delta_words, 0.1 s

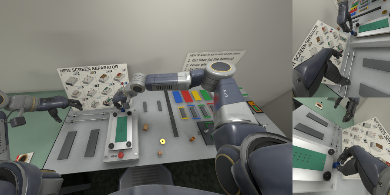R -144 499 319, 1 100 0, -98 1 22, 8, tips 15 36 124, 24 59 125, 6 59 125, -10 40 66, -21 39 59. L -393 449 247, 0 100 0, -69 0 -72, 86, tips 15 4 125, 23 -97 126, 7 -97 125, -10 -40 66, -22 -39 60. Base. Head -6 52. Camera 622, 0 78 62, 100 0 0

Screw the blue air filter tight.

R away 1 ccw 18 close 8t501512496i499495498m500494498r500500499l500500499 L right 0 tipaway 0 close 1t500500500i500500500m500501500r500500500l500500500 B500500500
